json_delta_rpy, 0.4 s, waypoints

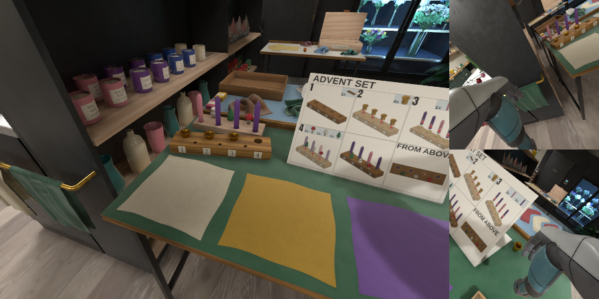R 655 -678 136, 0 1 -100, 100 -4 0, 57, tips 21 19 153, 30 97 154, 6 97 155. L 409 599 154, 0 0 -100, -100 0 0, 119, tips 21 13 152, 30 -130 154, 6 -130 154. Base. Head 4 37. Camera 262 6 450, 80 6 -60, 7 -100 0

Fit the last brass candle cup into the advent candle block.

{"right": {"position": {"x": 93.4, "y": -4.7, "z": -25.7}, "rotation": {"roll": 1.8, "pitch": -0.3, "yaw": 0.0}, "grip": 0.49, "thumb": {"thumb_x": 0.1, "thumb_y": 0.3, "thumb_z": 0.0}, "index": {"index_x": -0.1, "index_y": -0.6, "index_z": 0.0}, "middle": {"middle_x": 0.0, "middle_y": 0.1, "middle_z": 0.0}}, "left": {"position": {"x": 0.3, "y": -0.2, "z": 0.1}}, "base": {"forward": 0.1, "left": 0.1, "turn_left": 0.0}, "head": {"pan": 0.1, "tilt": 0.0}}
